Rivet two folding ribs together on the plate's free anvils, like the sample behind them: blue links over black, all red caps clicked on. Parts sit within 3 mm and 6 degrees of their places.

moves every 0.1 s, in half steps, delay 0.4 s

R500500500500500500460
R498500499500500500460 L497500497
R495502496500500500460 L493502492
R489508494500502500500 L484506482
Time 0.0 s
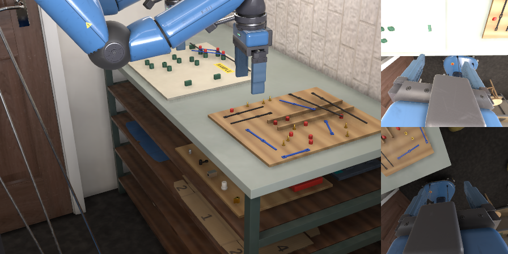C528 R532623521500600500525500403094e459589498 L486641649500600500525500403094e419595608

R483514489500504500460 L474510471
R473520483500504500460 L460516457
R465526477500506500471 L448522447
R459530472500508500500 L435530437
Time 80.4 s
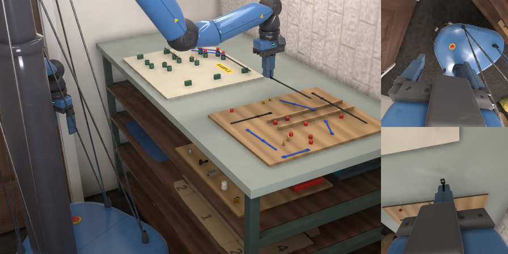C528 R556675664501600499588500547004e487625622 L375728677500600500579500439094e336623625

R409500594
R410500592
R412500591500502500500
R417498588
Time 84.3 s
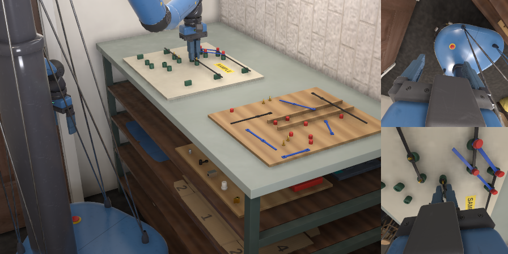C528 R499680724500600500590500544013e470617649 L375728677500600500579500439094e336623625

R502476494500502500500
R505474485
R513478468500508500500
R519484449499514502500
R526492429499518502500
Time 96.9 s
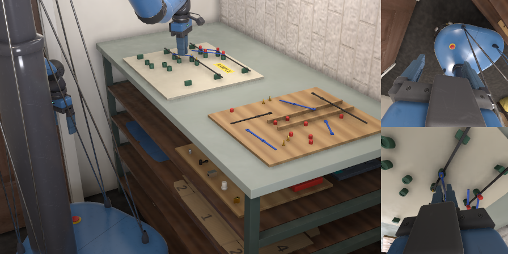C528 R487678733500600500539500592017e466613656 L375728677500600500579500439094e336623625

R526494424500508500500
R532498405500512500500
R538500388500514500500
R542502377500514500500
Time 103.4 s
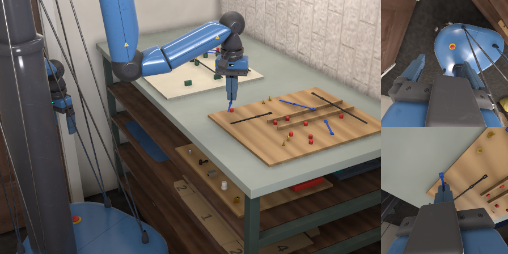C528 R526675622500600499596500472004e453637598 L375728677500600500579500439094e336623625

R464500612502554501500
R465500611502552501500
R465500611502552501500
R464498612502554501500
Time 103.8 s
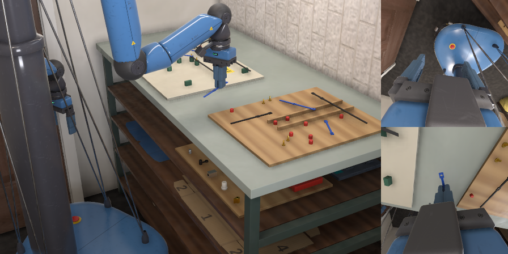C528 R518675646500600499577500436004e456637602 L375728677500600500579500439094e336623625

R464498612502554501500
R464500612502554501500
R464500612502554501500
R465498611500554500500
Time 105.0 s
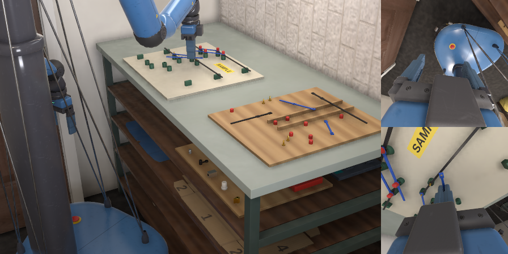C528 R495675715500600499473499404004e467623642 L375728677500600500579500439094e336623625

R499498504
hold
hold
R502508501
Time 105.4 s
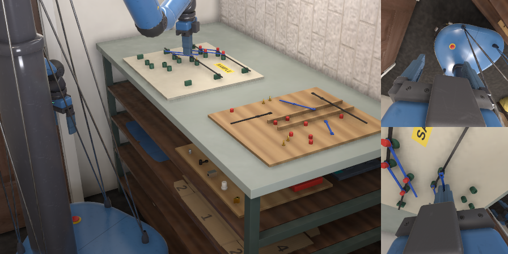C528 R492675722500600500461500408004e467620647 L375728677500600500579500439094e336623625

R502514501
R500512500
R500508500
R500510500
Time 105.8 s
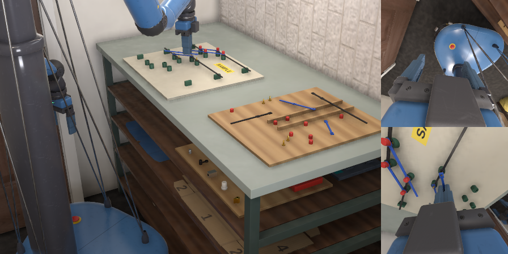C528 R492675722500600500460500408004e467620647 L375728677500600500579500439094e336623625

R500510500
R500508500
R500506500
R500506500
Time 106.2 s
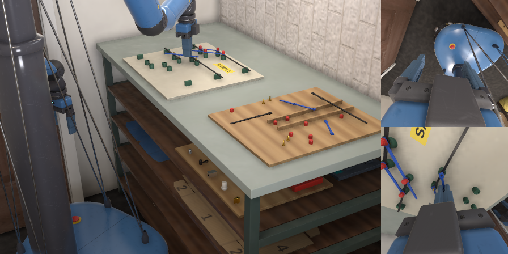C528 R492678723500600500460500408004e467620647 L375728677500600500579500439094e336623625

hold
hold
hold
hold
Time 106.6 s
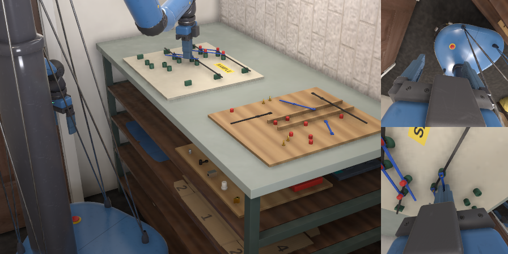C528 R492680723500600500460500408004e467620647 L375728677500600500579500439094e336623625

R500500500500500500510
R500500500500500500509
hold
hold
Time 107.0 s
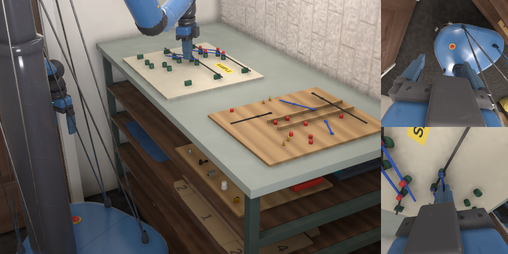C528 R492680723500600500460500408004e467620647 L375728677500600500579500439094e336623625

hold
hold
hold
hold
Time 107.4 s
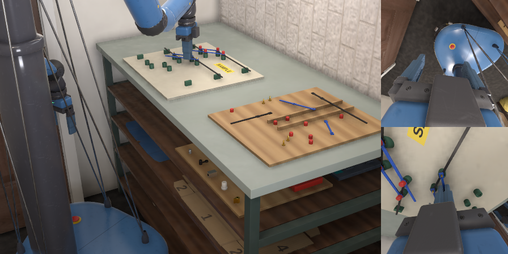C528 R492680723500600500460500408013e467620647 L375728677500600500579500439094e336623625

R498492499500500500509
R499486497
R503480492
R509476486500502500500
R518480472500506500500
R528486455500508500500
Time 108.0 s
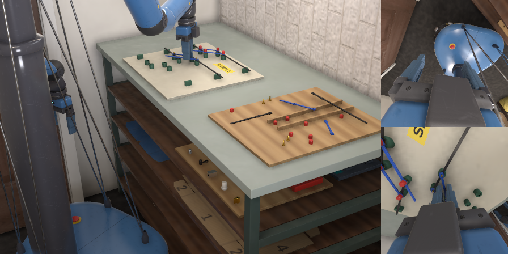C528 R492679723500600500460500408013e467620647 L375728677500600500579500439094e336623625

R540492433500510500500
R552498416500512500500
R559500402500516500500
R564500391500518500500
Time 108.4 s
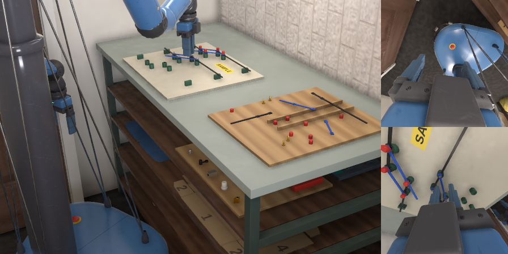C528 R495674718500600500458500409022e467623642 L375728677500600500579500439094e336623625

R568500388498518499500
R568502388498518499500
R568502388498518499500
R569500388498518499500
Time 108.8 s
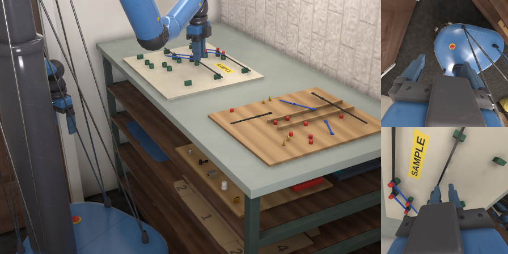C528 R507674699500600501448501414022e468629627 L375728677500600500579500439094e336623625

R569500388498516499500
R568500388500516500500
R568500388500518500500
R569500388498518499500
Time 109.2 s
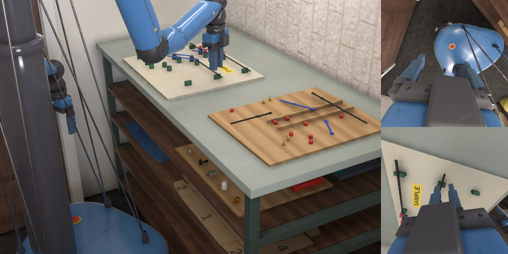C528 R522674674500600500437500422022e469633615 L375728677500600500579500439094e336623625

R570500386498518499500
R572500387498518499500
R571500389498518499500
R569500388498518499500
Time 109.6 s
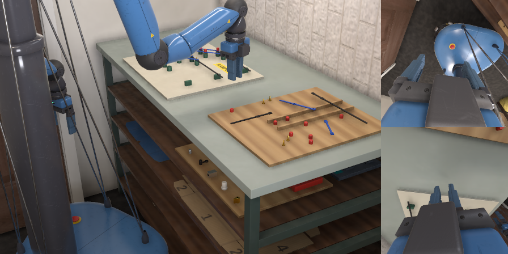C528 R537674649500600501427500431022e471634608 L375728677500600500579500439094e336623625

R566500393498516499500
R563500401499516497500
R554504415499514497500
R545510429498510499500
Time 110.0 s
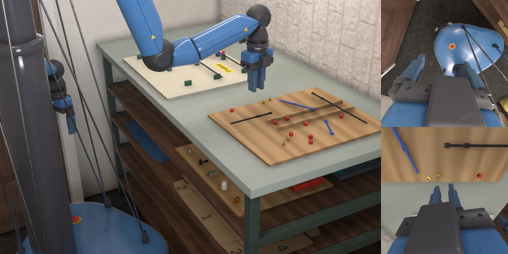C528 R551674624499600501419500442022e478632603 L375728677500600500579500439094e336623625

R536516445498508499500
R526516460498506499500
R515512475500504500500
R508508488
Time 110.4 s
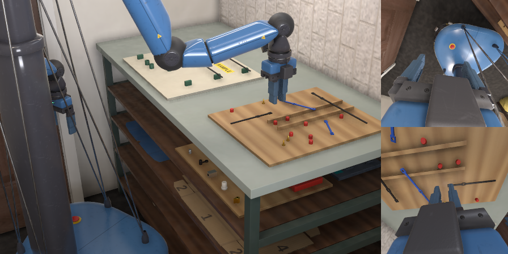C528 R564675604500600501413500451022e486629598 L375728676500600500579500439094e336623625

R503504497
hold
hold
hold
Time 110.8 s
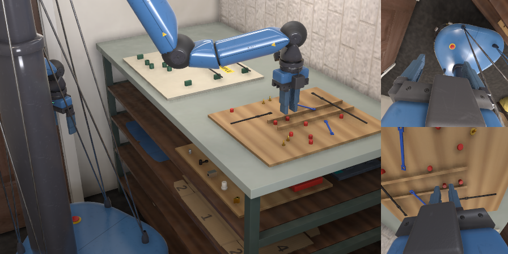C528 R569678596499600501411500455022e490628596 L375728677500600500579500439094e336623625

R499512502
R499524502
R499526502
R500518500
R500512500
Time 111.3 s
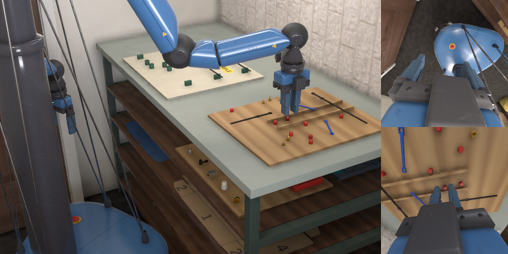C528 R569678596500600500411500455022e490628596 L375728677500600500579500439094e336623625

R500508500
hold
hold
R500500500500500500478
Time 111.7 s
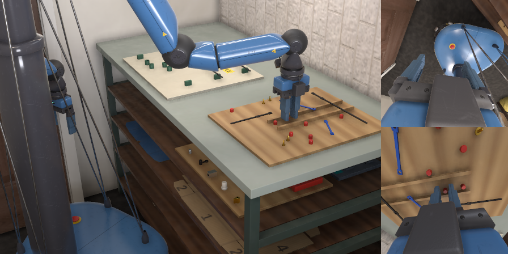C528 R569683596500600500411500455022e489628596 L375728677500600500579500439094e336623625

hold
hold
hold
hold
hold
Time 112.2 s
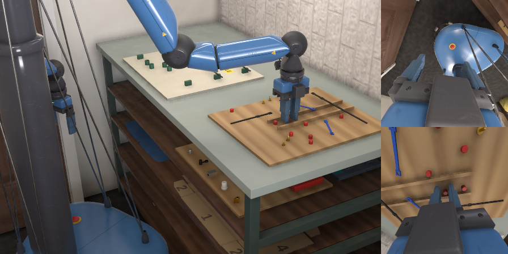C528 R569684596500600500411500455021e489628596 L375728677500600500579500439094e336623625

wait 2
R500488500
R497474501
R496464505500498500500
R491462514500496500500
R482466530500490500500
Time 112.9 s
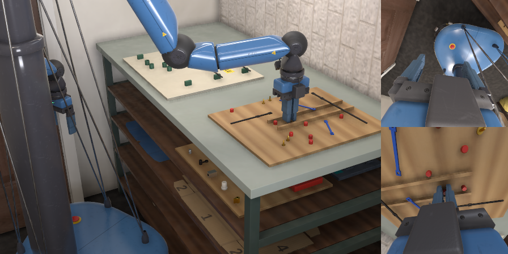C528 R569684596500600500411500455010e489628596 L375728677500600500579500439094e336623625

R469476547500484500500
R459486566500476500500
R446496585500470500500
R436500601500464500500
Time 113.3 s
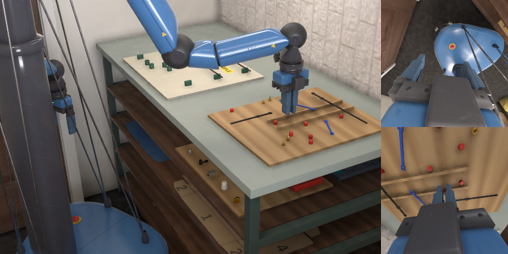C528 R568676598500600500412500453010e488629597 L375728676500600500579500439094e336623625

R431500610500462500500
R430500614499460502500
R429500615501460503500
R428500613502460501500
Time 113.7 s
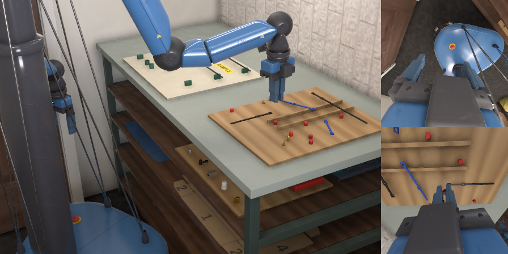C528 R557674614501600500423500436010e478632602 L375728677500600500579500439094e336623625

R430500614502460501500
R429500615502458501500
R429500615502458501500
R429500615502460501500
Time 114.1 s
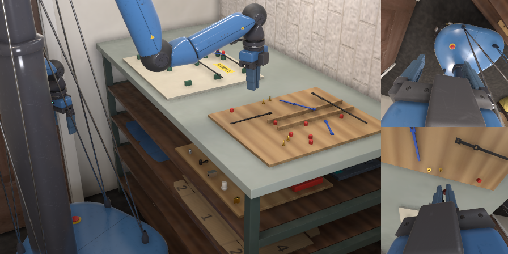C528 R542674639500600499445500416010e470634607 L375728677500600500579500439094e336623625

R429500617501460503500
R429500617501460503500
R429498615502460501500
R429498615502460501500
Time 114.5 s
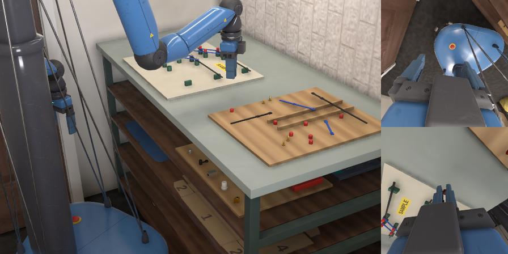C528 R526674664501600500474500403010e468634614 L375728677500600500579500439094e336623625

R429500617500460500500
R429500617500458500500
R431498616502460501500
R435498611502462501500
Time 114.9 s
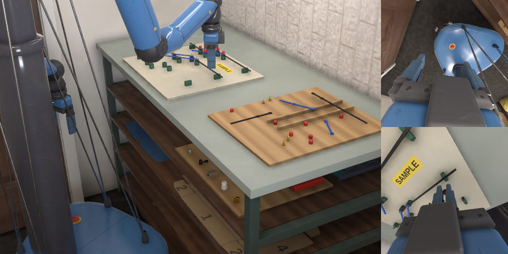C528 R510674689500600500505500400010e467630626 L375728677500600500579500439094e336623625

R438498603502464501500
R446498590502470501500
R456498574502474501500
R468498557502480501500
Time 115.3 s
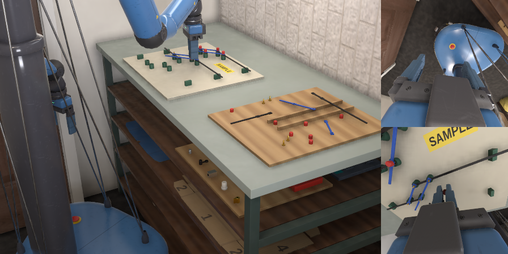C528 R494674714500600499535499406010e466623643 L375728677500600500579500439094e336623625

R475498542502486501500
R485498526502492501500
R494498513500496500500
R499498504500498500500
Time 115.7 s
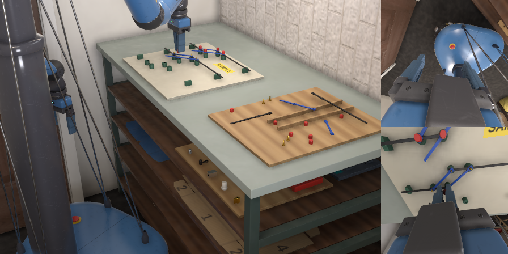C528 R483674733500600500555499416010e464613656 L375728677500600500579500439094e336623625

hold
R500500500
hold
hold
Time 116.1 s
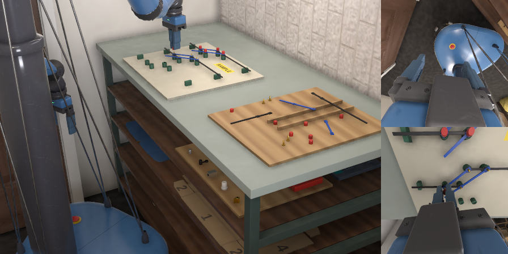C528 R480674737500600500559500419010e463610659 L375728677500600500579500439094e336623625

hold
R501506498
R501512498
R501512498
R500510500
R500510500
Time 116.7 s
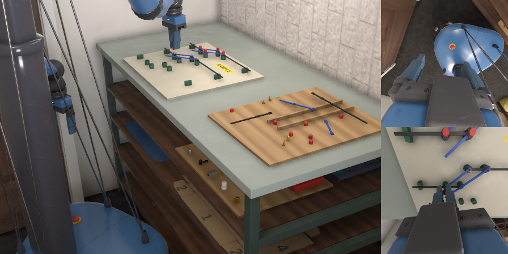C528 R480674738500600500559500420010e463610659 L375728677500600500579500439094e336623625

R500512500
R500512500
R500512500
R500514500
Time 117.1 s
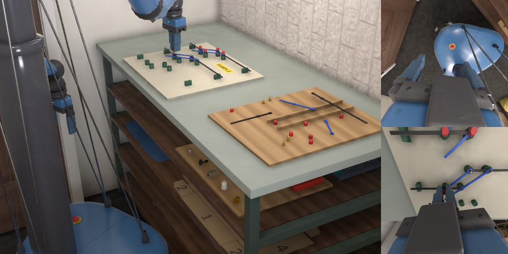C528 R480677737500600500559500420010e463610660 L375728677500600500579500439094e336623625

R500516500
R500518500
hold
hold
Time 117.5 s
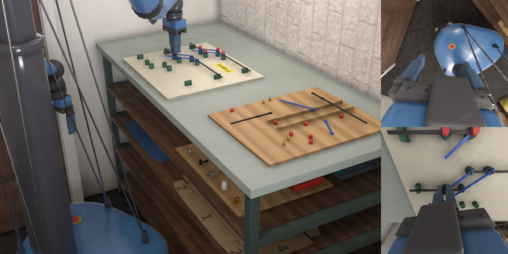C528 R480678738500600500559500420010e464609660 L375728676500600500579500439094e336623625

R501508498
R501502498500500500512
R501500498
hold
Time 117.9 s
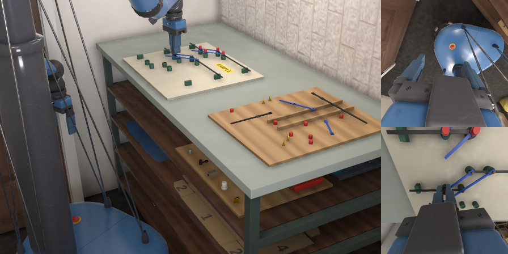C528 R480678738500600500559500420010e464609661 L375728676500600500579500439094e336623625

hold
hold
hold
hold
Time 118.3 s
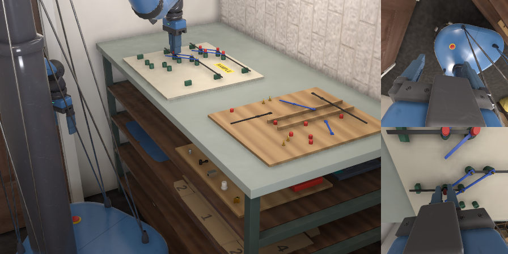C528 R480678738500600500559500420022e464610660 L375728677500600500579500439094e336624625

R499494502
R500488500
R502484494
R505484485
R511484468
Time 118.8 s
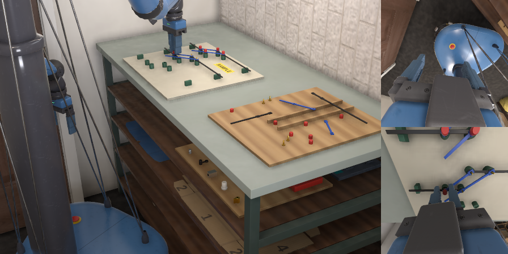C528 R480678737500600500559500420022e464610660 L375728677500600500579500439094e336623625

R519488449
R528494429
R535500410
R540502393
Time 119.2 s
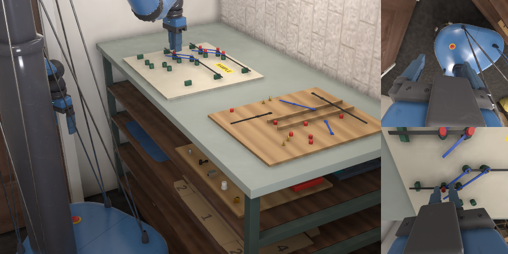C528 R481675735500600500559500420022e464614656 L375728677500600500579500439094e336623625

R545500384
R547500381
R547502379
R547502379
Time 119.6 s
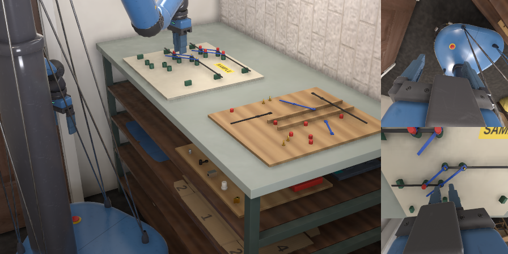C528 R488674718500600500559500420022e464625639 L375728677500600500579500439094e336623625

R547502379
R547500379
R547500379
R547502379
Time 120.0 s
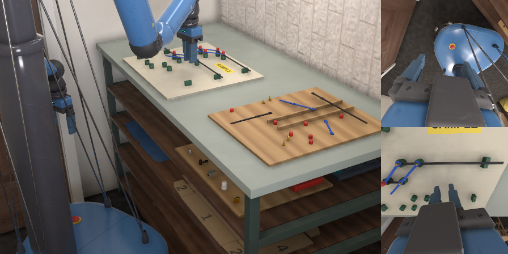C528 R498674692500600501559501420022e462633620 L375728677500600500579500439094e336623625

R547502379
R547500379
R547500379
R545502384
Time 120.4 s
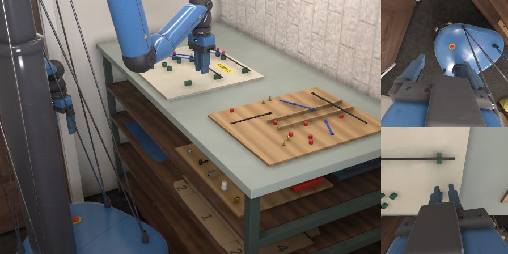C528 R508674666500600501559501420022e458636605 L375728677500600500579500439094e336623625

R542502394
R538508407
R533512422
R526516441
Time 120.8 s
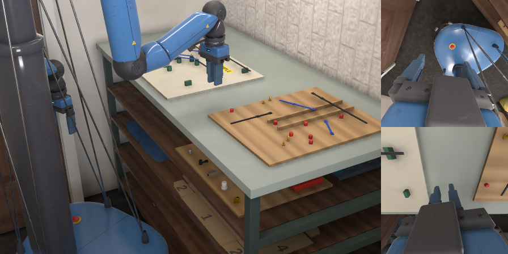C528 R518674639500600501559501420022e452637598 L375728677500600500579500439094e336623625

R519518456
R512514472
R507510485
hold
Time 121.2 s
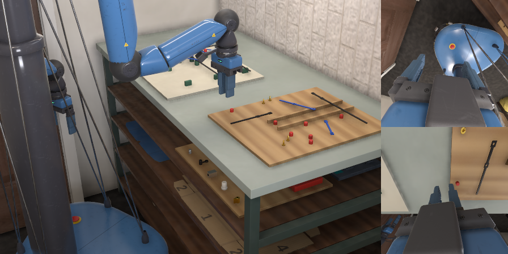C528 R525675620500600501559501420022e452637597 L375728677500600500579500439094e336623625

hold
hold
hold
R500512500
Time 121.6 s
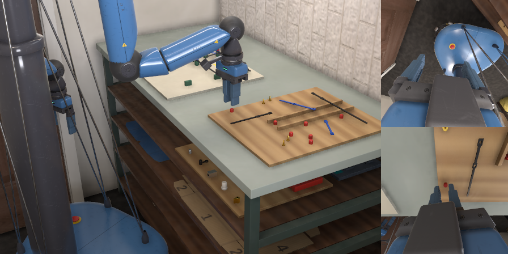C528 R528678615500600500559500420022e452637597 L375728677500600500579500439094e336623625

R500524500
R500524500
R500518500
R500514500
R500508500
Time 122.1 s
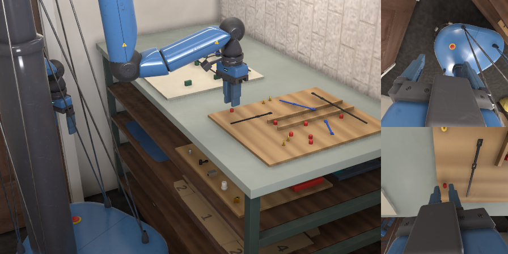C528 R528680615500600500559500420022e451637597 L375728677500600500579500439094e336623625

R500504500
hold
hold
R500498500500500500478
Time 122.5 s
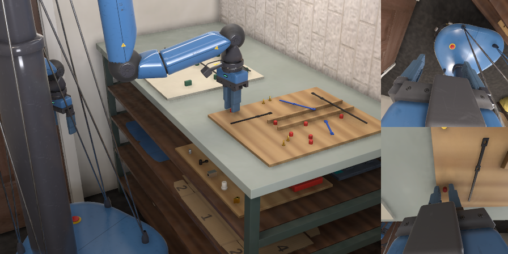C528 R528684615500600500559500420022e451637597 L375728677500600500579500439094e336623625

hold
hold
hold
hold
hold
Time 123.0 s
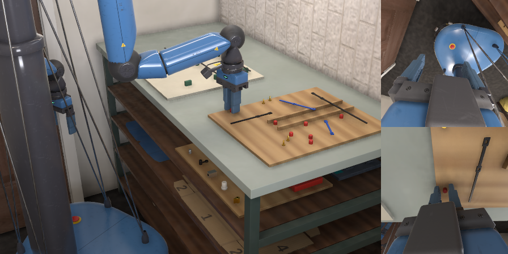C528 R528684615500600500559500420022e451637597 L375728677500600500579500439094e336623625

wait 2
R500488500
R500476500
R496466505
R493462515
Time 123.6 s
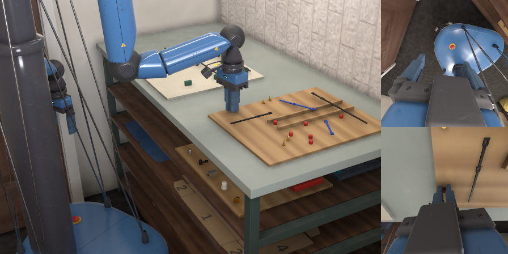C528 R528684615500600500559500420010e451637597 L375728677500600500579500439094e336623625

R487466532
R481474551
R473486573
R465496592
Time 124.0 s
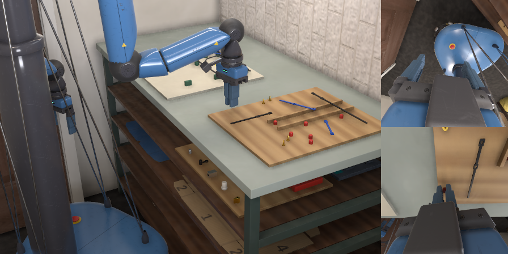C528 R527677617500600500559500420010e452637597 L375728677500600500579500439094e336623625

R457500608
R454500617
R452500623
R451500625
